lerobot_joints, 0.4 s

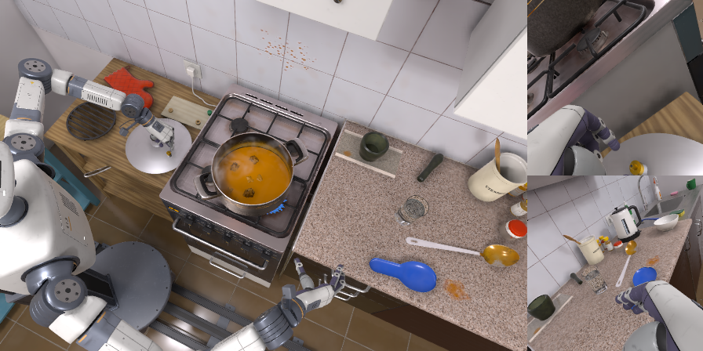R joints 44 54 -9 84 68 -59 60, 685 -435 402, 52 69 -50, 80 -60 0, 96, tips 15 -12 123, 21 106 124, 4 106 125, -13 107 122, -28 104 102. L joints 61 79 -86 112 92 -35 -27, 453 306 94, 0 0 -100, -62 79 0, 18, tips 15 -24 124, 16 -71 125, 7 -44 67, -10 -41 60, -22 -41 54. Torso joints 666. Base. Camera 427 -516 1326, 24 38 -89, 89 -46 5
{"right_j1.pos": 44.4, "right_j2.pos": 54.4, "right_j3.pos": -8.7, "right_j4.pos": 84.4, "right_j5.pos": 67.7, "right_j6.pos": -58.6, "right_j7.pos": 59.6, "right_grip.pos": 100, "right_thumb_x.pos": 15.2, "right_thumb_y.pos": -12.3, "right_thumb_z.pos": 123.0, "right_index_x.pos": 21.1, "right_index_y.pos": 105.8, "right_index_z.pos": 124.2, "right_middle_x.pos": 4.2, "right_middle_y.pos": 105.8, "right_middle_z.pos": 125.3, "right_ring_x.pos": -12.5, "right_ring_y.pos": 106.7, "right_ring_z.pos": 121.6, "right_little_x.pos": -28.1, "right_little_y.pos": 104.4, "right_little_z.pos": 102.2, "left_j1.pos": 61.0, "left_j2.pos": 78.7, "left_j3.pos": -85.9, "left_j4.pos": 111.7, "left_j5.pos": 92.2, "left_j6.pos": -35.0, "left_j7.pos": -27.3, "left_grip.pos": 19, "left_thumb_x.pos": 15.3, "left_thumb_y.pos": -24.0, "left_thumb_z.pos": 124.3, "left_index_x.pos": 15.9, "left_index_y.pos": -70.7, "left_index_z.pos": 125.4, "left_middle_x.pos": 6.7, "left_middle_y.pos": -44.0, "left_middle_z.pos": 66.8, "left_ring_x.pos": -10.1, "left_ring_y.pos": -41.1, "left_ring_z.pos": 60.2, "left_little_x.pos": -22.0, "left_little_y.pos": -40.7, "left_little_z.pos": 53.6, "t1.pos": 665.5, "forward.pos": 0.0, "left.pos": 0.0, "turn_left.pos": 0.0}

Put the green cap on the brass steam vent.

{"right_j1.pos": 44.4, "right_j2.pos": 54.4, "right_j3.pos": -8.7, "right_j4.pos": 84.4, "right_j5.pos": 67.7, "right_j6.pos": -58.5, "right_j7.pos": 59.6, "right_grip.pos": 100, "right_thumb_x.pos": 14.9, "right_thumb_y.pos": -12.0, "right_thumb_z.pos": 123.1, "right_index_x.pos": 21.1, "right_index_y.pos": 105.6, "right_index_z.pos": 124.3, "right_middle_x.pos": 4.2, "right_middle_y.pos": 106.0, "right_middle_z.pos": 125.3, "right_ring_x.pos": -12.6, "right_ring_y.pos": 106.7, "right_ring_z.pos": 121.6, "right_little_x.pos": -28.1, "right_little_y.pos": 104.3, "right_little_z.pos": 102.2, "left_j1.pos": 62.8, "left_j2.pos": 80.2, "left_j3.pos": -84.0, "left_j4.pos": 113.6, "left_j5.pos": 93.3, "left_j6.pos": -38.4, "left_j7.pos": -26.2, "left_grip.pos": 23, "left_thumb_x.pos": 15.3, "left_thumb_y.pos": -21.3, "left_thumb_z.pos": 124.3, "left_index_x.pos": 15.8, "left_index_y.pos": -72.1, "left_index_z.pos": 125.4, "left_middle_x.pos": 6.5, "left_middle_y.pos": -43.5, "left_middle_z.pos": 74.3, "left_ring_x.pos": -10.1, "left_ring_y.pos": -41.2, "left_ring_z.pos": 63.4, "left_little_x.pos": -21.6, "left_little_y.pos": -39.7, "left_little_z.pos": 57.7, "t1.pos": 665.6, "forward.pos": 0.0, "left.pos": 0.1, "turn_left.pos": 0.0}
